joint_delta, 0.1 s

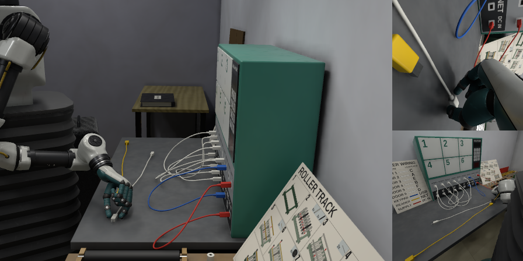R joints -34 9 111 -47 -74 39, 173 -413 833, -38 -54 -75, 82 -58 0, 10, tips 14 29 125, 15 64 125, 6 44 74, -10 40 66, -22 39 60. Torso joints 432. Base. Camera -140 -1390 1386, 49 83 -28, 86 -50 2

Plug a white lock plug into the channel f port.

R500501499502501501492t501506500i501495500m500500500r500500500l500500500 B500500500
